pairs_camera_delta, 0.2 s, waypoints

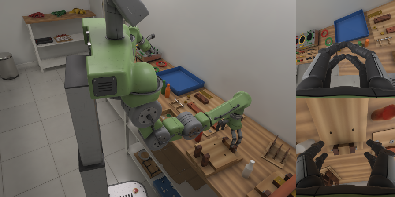R 433 208 1149, -5 80 59, -36 -57 74, 106, tips 18 -61 147, 18 61 147, -18 61 147, -18 -61 147. L 26 -318 1449, 46 28 84, 36 81 -47, 0, tips 18 9 145, 18 -4 146, -18 -6 146, -18 6 146. Base. Camera 961, 4 -80 -59

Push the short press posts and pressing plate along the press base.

R: position x=+28 y=+12 z=+14 rotation rx=+0.7 ry=-3.5 rz=-3.7 grip=+1 thumb thumb_x=+0 thumb_y=+0 thumb_z=+0 index index_x=+0 index_y=+1 index_z=+0 middle middle_x=+0 middle_y=+0 middle_z=+0 ring ring_x=+0 ring_y=+0 ring_z=+0 | L: position x=+0 y=+0 z=+0 thumb thumb_x=+0 thumb_y=-3 thumb_z=-1 index index_x=+0 index_y=+4 index_z=-1 middle middle_x=+0 middle_y=+4 middle_z=-1 ring ring_x=+0 ring_y=-3 ring_z=-2 | base forward=+0 left=+0 turn_left=+0.0
